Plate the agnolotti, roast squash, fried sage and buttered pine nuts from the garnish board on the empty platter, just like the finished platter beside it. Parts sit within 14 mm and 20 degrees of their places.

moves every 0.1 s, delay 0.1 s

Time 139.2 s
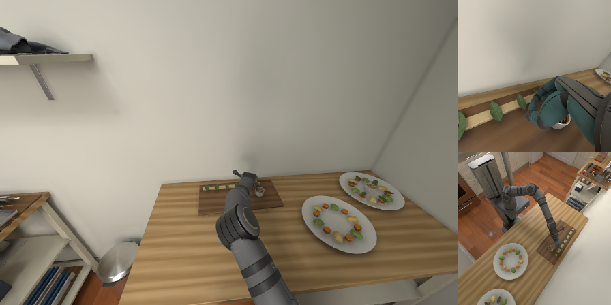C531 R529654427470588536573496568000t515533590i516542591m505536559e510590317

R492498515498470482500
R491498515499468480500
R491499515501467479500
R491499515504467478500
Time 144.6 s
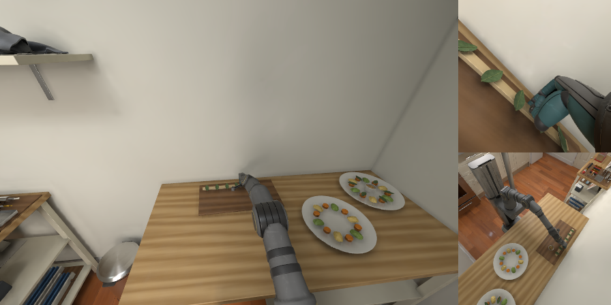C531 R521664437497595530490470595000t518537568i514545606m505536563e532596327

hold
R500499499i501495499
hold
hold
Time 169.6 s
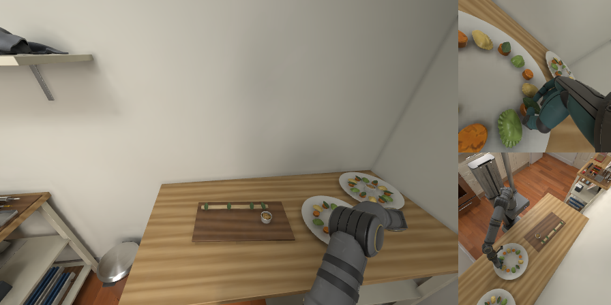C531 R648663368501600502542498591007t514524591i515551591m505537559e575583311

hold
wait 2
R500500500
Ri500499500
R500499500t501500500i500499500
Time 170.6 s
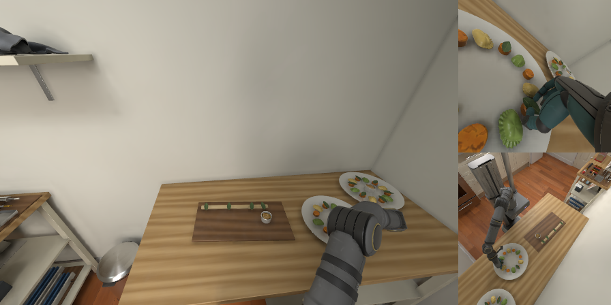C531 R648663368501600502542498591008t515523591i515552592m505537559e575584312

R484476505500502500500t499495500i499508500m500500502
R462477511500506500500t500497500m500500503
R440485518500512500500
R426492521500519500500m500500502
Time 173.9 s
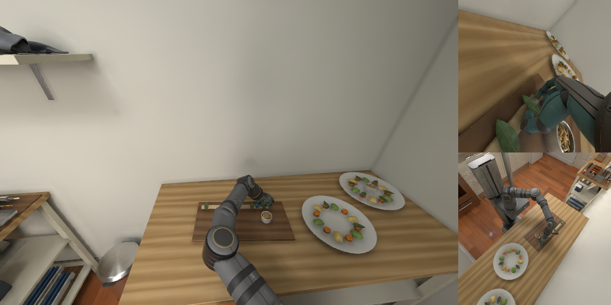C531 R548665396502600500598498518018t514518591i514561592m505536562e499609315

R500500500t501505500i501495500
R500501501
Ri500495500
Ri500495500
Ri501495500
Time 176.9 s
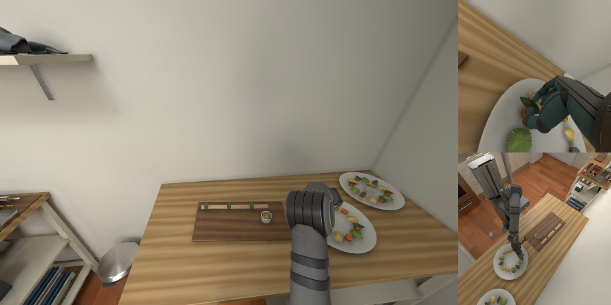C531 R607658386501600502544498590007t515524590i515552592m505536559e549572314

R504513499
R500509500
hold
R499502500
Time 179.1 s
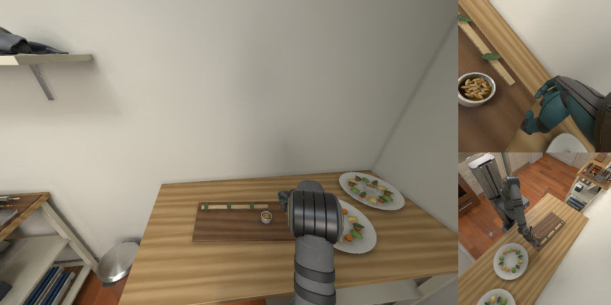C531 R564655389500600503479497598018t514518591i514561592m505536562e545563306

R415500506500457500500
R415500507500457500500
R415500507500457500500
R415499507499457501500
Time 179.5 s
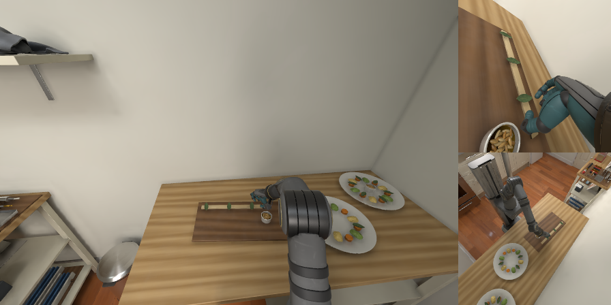C531 R535655391499600502434498575018t514518591i514561592m505536562e541565308

R415499506499457501500e478526523
R415500506500457501500
R415501506500458501500
R417504506500463501500
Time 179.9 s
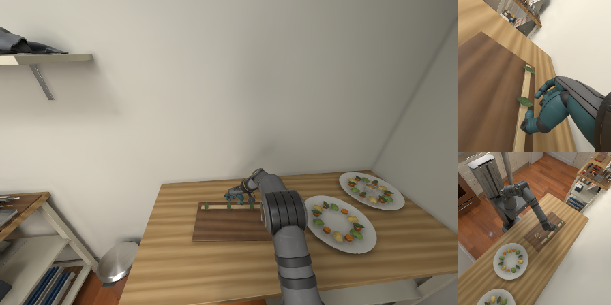C531 R506654393498600501406498534018t514518591i514561592m505536562e534573315

R422507506500470500500
R435512505501480500500
R451515504501489501500
R469514502501495501500
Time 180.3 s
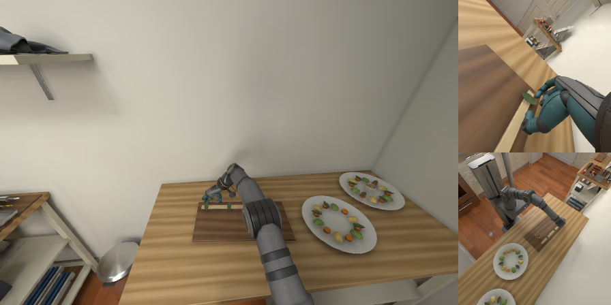C531 R481658395498600500400498501018t514518591i514561592m505536562e526589323

R483511501
R493506501
hold
hold
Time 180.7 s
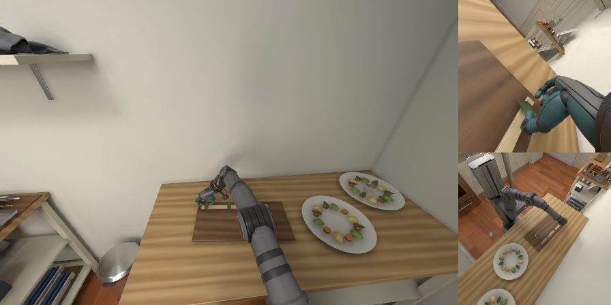C531 R475661395498600500400498498018t514518591i514561592m505536562e522597325

hold
R501502501
R501506501
R501509501
R501509501
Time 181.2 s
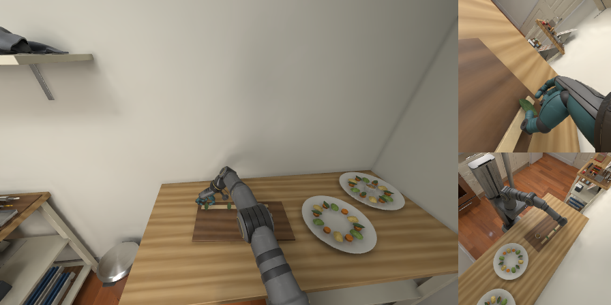C531 R475663396497600500400497498018t514518591i514561592m505536562e522598326

R501507500
R501505500
hold
hold
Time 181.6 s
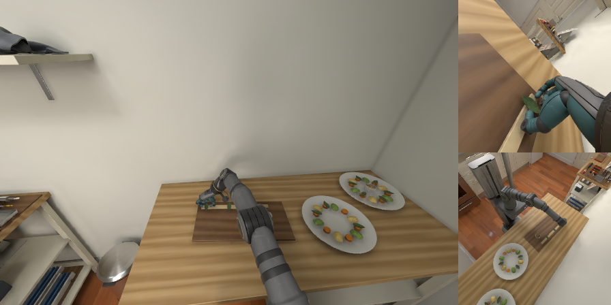C531 R475665396497600500400497498018t514518591i514561592m505536562e522599326

hold
R500501499t500503500i500497500
Rt501505500i501494500
R501501499
Ri501495500
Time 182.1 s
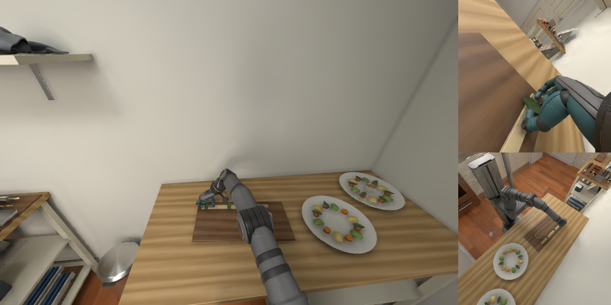C531 R475666395497600500400497498013t514521591i514558592m505536562e522599326

Ri500495500
Rt500501500i500495500
Rt500502500i500495500
Rt500499499i500499499
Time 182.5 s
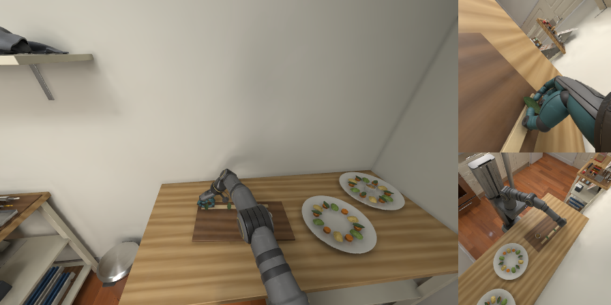C531 R475666395497600500400497498009t514523591i515553592m505536562e522599326

Rt500500499m500500498
Rt500502499i500498499
Rm500500498
R500499500m500500498
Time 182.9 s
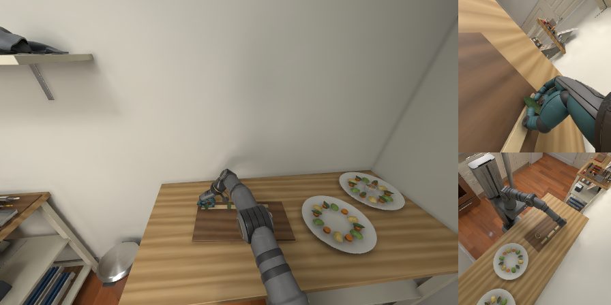C531 R475666395497600500400497498008t514524590i515552591m505536560e522599326

R500496500
R501492500
R503482499500501500500
R509474498500502500500
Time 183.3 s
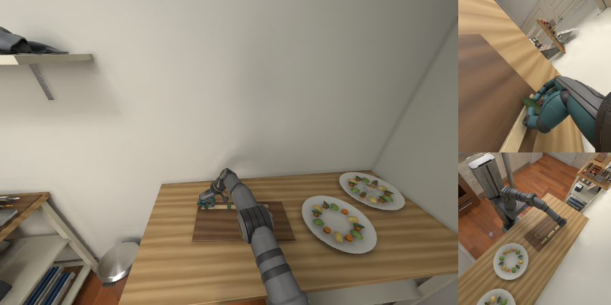C531 R475664395497600500400497498007t514524590i515552591m505536559e522599326

R528472493500507500500
R549475488500514500500e517443479
R565483483500525500500e522435470
R573490480500535500500e523439464
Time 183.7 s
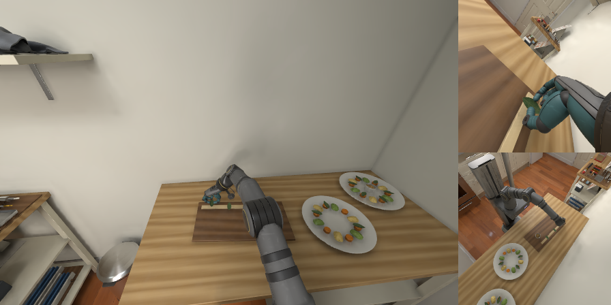C531 R485656393497600501400497508007t514524590i515552591m505536559e526587322

R574497479499542500500e522447462
R574500479499545500500
R573501479499547500500
R573501479499547500500
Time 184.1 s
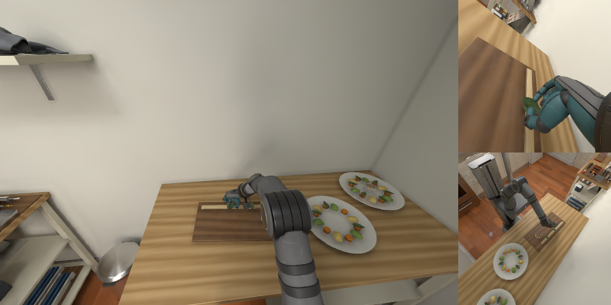C531 R509654387497600502416496553007t514524590i515552591m505536559e533568310

R573501480499547500500
R573501480499547500500
R572500481499547500500
R572500482499547499500
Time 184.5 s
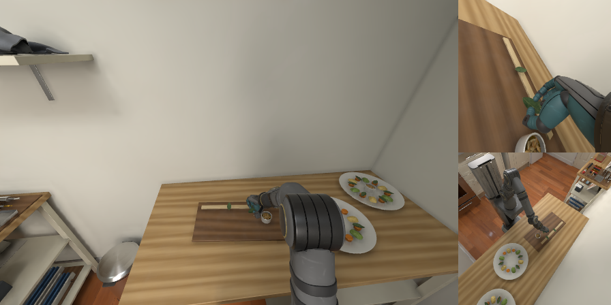C531 R534655381498600503457496590007t514524590i515552591m505536559e539559299

R571500483499546499500
R572501485500547499500
R572501485500547500500
R572502484500547500500
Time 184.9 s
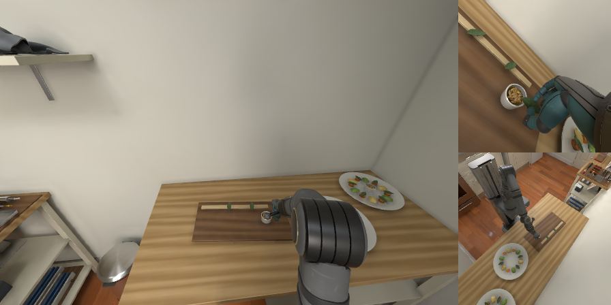C531 R558655375500600503510497599007t514524590i515552591m505536559e541555293

R571502481499547500500
R571500480499547499500
R571497481500547498500
R571495482500547498500
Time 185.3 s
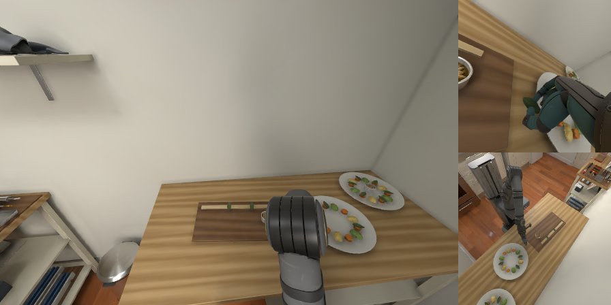C531 R582656368499600502561499579007t514524590i515552591m505536559e532558297

R571495483500547498500
R571497483500546498500
R573500482499542498500
R574504481499537499500
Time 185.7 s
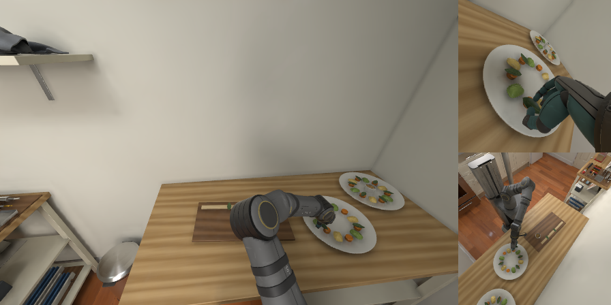C531 R607655362501600502593498536007t514524590i515552591m505536559e519576313

R567510483499527499500e536542532
R556515485500517499500e538529522
R536518490e528519513
R519518495
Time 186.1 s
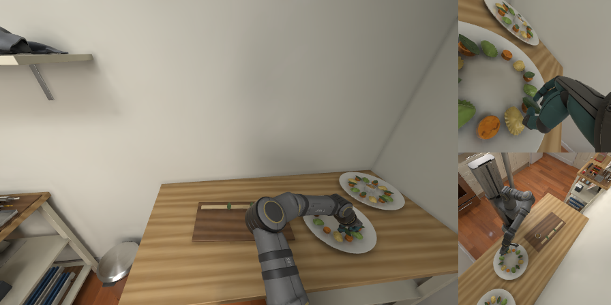C531 R628658357502600500600498507007t514524590i515552591m505536559e528591325

R506515499
R501511500500500500500
hold
hold
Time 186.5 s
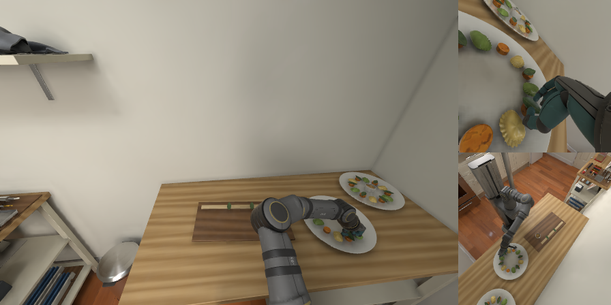C531 R631663356503600500600497506007t514524590i515552591m505536559e532594327

hold
R500500500
hold
hold
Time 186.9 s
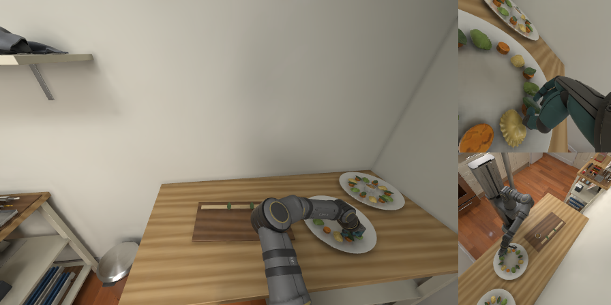C531 R631663356503600500600497506007t514524590i515552591m505536559e533594327

Ri500499500
R500499500t500501500i500499500
Rt500499500i500501500
R500497500t500498500i500502500
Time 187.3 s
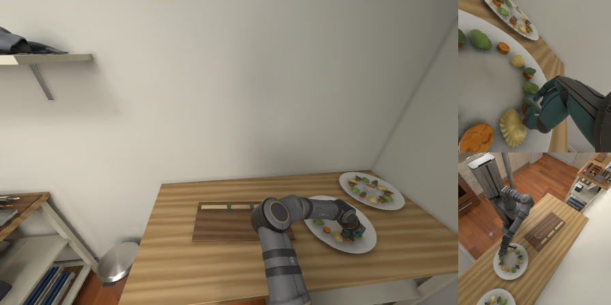C531 R631663356503600500600497506007t514524590i515552592m505536559e533594327

R499488501t500497500i500503500
R493478502t499496500i499504500
R473476509t499495501i499507500m500500502
R451480516501500500500t500497500m500500503
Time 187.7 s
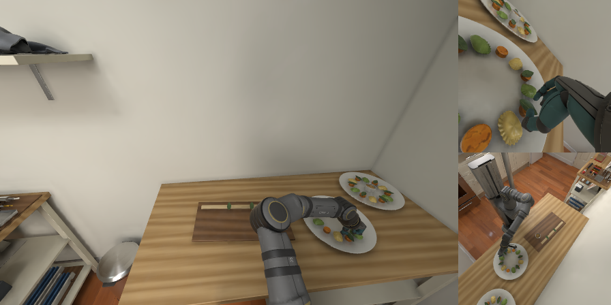C531 R630658356503600500600497506012t514521590i514555592m505536559e532593327

R433488522502501500500t500498500e444505485
R425494524e440511481
R421498525502502500500e441516477
R420499525503502500500m500500501e447517474
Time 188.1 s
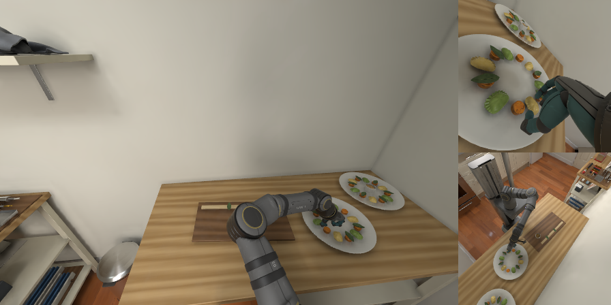C531 R608655363503600502600497505018t514518590i514560592m505536562e516594322

R420500525e452518472
R421500525503501501500e459517472
R421500525503501501500e465517473
R421500525503502501500e470517474
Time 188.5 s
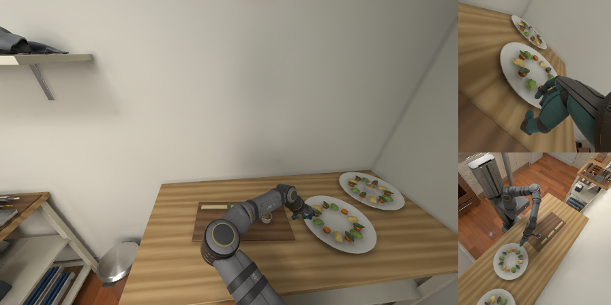C531 R581654372503600506600497503018t513518590i514560592m505536562e499600313

R420500525503502501500e476516477
R420500525503502500500e481514480
R421500525503501500500e486514485
R421500525503501501500e491513491
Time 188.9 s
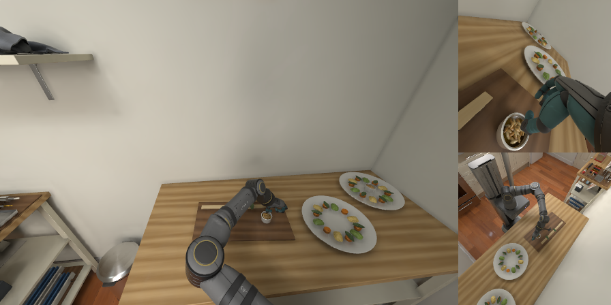C531 R554654380503599510600497501018t513518590i514560592m505536563e490605305

R421500525503501501500
R421501525503502501500
R423504524
R428508523502501501500
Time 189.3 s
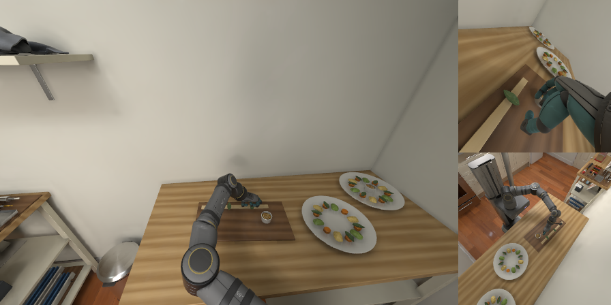C531 R527655389503599513600497499018t513518590i514560592m505536563e487610302

R441512519
R456515515
R473515510501500501500
R486512506
